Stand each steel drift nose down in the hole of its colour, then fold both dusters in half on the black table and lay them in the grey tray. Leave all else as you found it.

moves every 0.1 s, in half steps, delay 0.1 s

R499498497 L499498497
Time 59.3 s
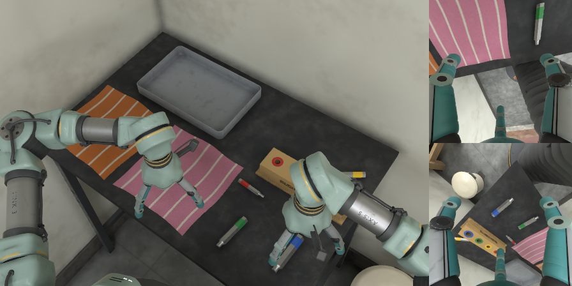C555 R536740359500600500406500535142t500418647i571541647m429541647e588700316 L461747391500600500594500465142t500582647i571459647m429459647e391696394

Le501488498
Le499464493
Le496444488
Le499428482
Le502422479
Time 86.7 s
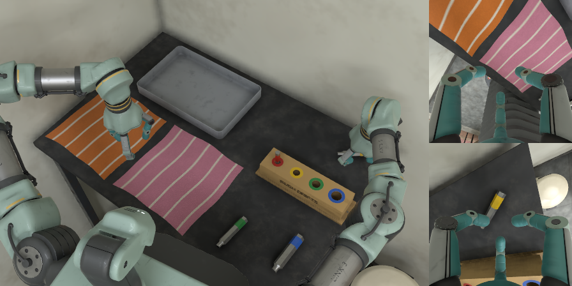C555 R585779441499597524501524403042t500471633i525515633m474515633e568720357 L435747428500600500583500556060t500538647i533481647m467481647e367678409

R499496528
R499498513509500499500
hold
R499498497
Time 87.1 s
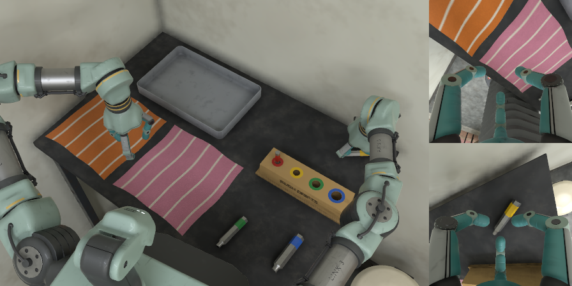C555 R585779444499596529501529404042t500471633i525515633m474515633e567721358 L435747428500600500583500556060t500538647i533481647m467481647e367678409

hold
hold
R499502493498500499500
R498510490
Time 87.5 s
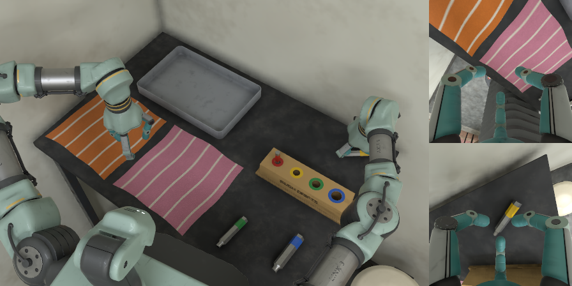C555 R585780444500596529501529404042t500471633i525515633m474515633e567721358 L435747428500600500583500556060t500538647i533481647m467481647e367678409

R496522490496500500500
R495530487494500500500
R496534490
R496534490496500500500
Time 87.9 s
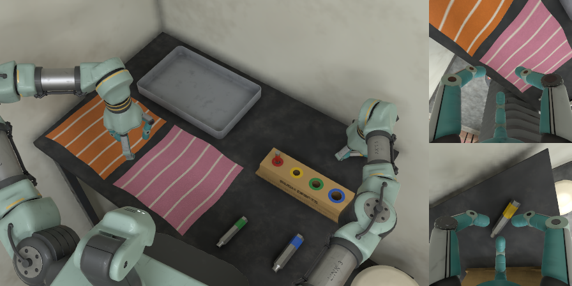C555 R585784443500596526501526404042t500471633i525515633m474515633e566723359 L435747428500600500583500556060t500538647i533481647m467481647e367678409

R497528492
R497518492
hold
hold
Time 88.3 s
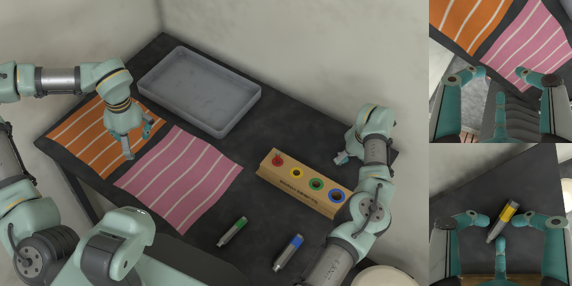C555 R584788443500597525501525403042t500471633i525515632m475515632e565725360 L435747428500600500583500556060t500538647i533481647m467481647e367678409

hold
Rt500505500i497498500m504498500
R500500496t500506500i496498500
Ri496498500m504498500
Rt500503500i496498500m504498500
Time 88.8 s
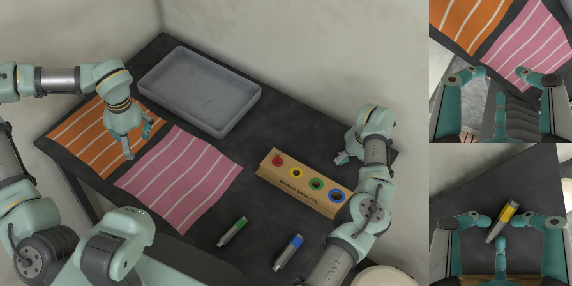C555 R584788443500597525501525403035t500476633i523513632m478513632e564725360 L435747428500600500583500556060t500538647i533481647m467481647e367678409

Rt500502500i496498500m504498500
Rt500503500i496498500m504498500
Rt500503500i496498500m504498500
Rt500503500i496498500m504498500
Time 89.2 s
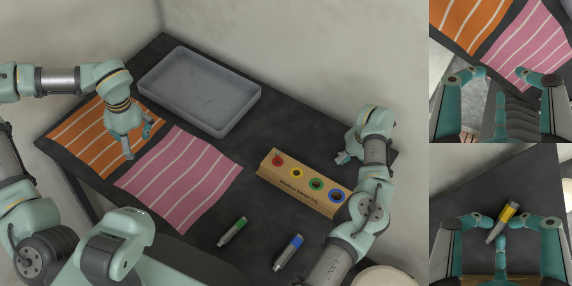C555 R584788443500597525501525403027t500479633i519511632m481511632e564725360 L435747428500600500583500556060t500538647i533481647m467481647e367678409

Rt500503500i496498500m504498500
Rt500504500i496498500m504497500
Rt500499500i496497500m504497500
Ri496497500m504497500
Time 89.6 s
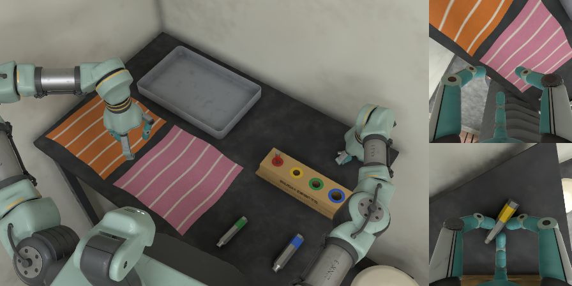C555 R584788443500597525501525403019t500481633i515509633m485509633e564725360 L435747428500600500583500556060t500538647i533481647m467481647e367678409

Ri496497500m504497500
Ri496497500m504497500
R498498495i496497500m505497500
Ri495496499m505497499
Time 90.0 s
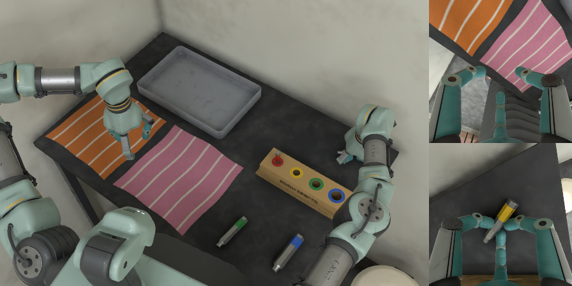C555 R584788443500597525501525403016t500479633i511508633m489507633e564725360 L435747428500600500583500556060t500538647i533481647m467481647e367678409

Ri495496499m505496499
Ri495496499m505496499
Ri495496499m505496499
Rt500504498i499498498m501498498
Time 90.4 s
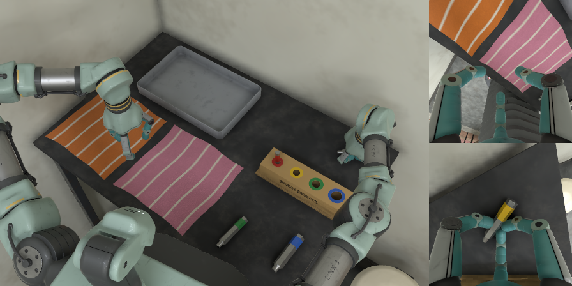C555 R584788443500597525501525403010t500478634i507505634m493505634e564725360 L435747428500600500583500556060t500538647i533481647m467481647e367678409

Rt500506497i496497496m504497496
Rt500508496i494495494m506495494
Rt500508496i493495494m507495494
Rt500508496
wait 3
R496496490496500500500
R492496482494502500500
R488494467487508499500
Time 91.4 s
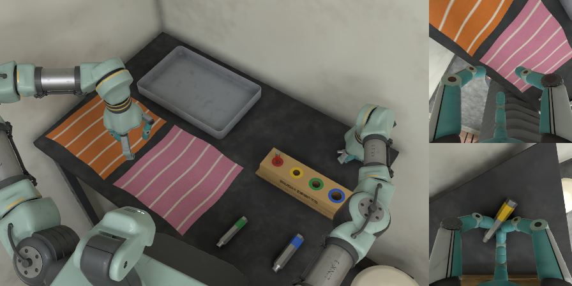C555 R584788442500597523501523403009t500479634i507505633m494505633e564725360 L435747428500600500583500556060t500538647i533481647m467481647e367678409

R484492454483512499500
R479490441476516501500
R476490433472518504500
R476492433472518504500
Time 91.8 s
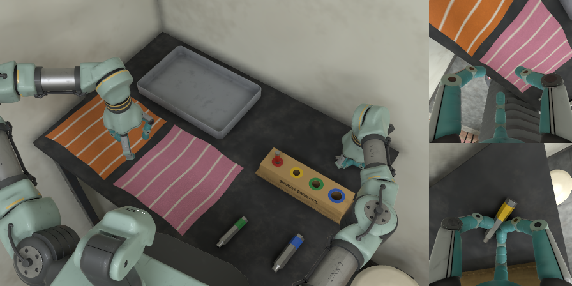C555 R581787435501599513494513401009t500479634i506506632m494506633e568724357 L435747428500600500583500556060t500538647i533481647m467481647e367678409

R478494439475518503500
R482496449481514503500
R487498464486510503500
R493498475t500504498i500498497m500498497
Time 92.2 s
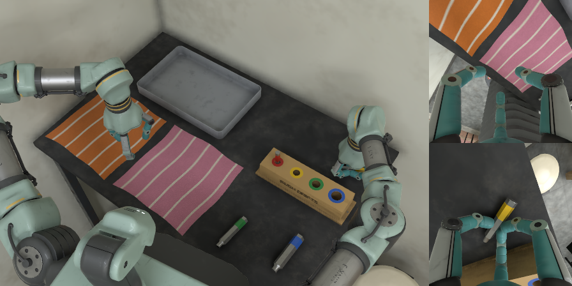C555 R578787426500600502485502401009t500479634i506506632m494505633e571723355 L435747428500600500583500556060t500538647i533481647m467481647e367678409

Rt500497498i511504499m489504499
Rt500492500i518508500m482508500
Rt500491501i518509501m482509501
Rt500494501
